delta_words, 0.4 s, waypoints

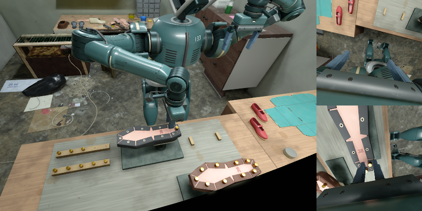R 79 479 354, 1 100 -1, -22 1 98, 22. L 357 280 623, 0 100 0, -98 0 -22, 110. Base. Camera 1541, 5 73 68, 100 -7 0

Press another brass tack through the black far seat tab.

R left 150 up 6 near 62 tipaway 0 L right 0 B500500500
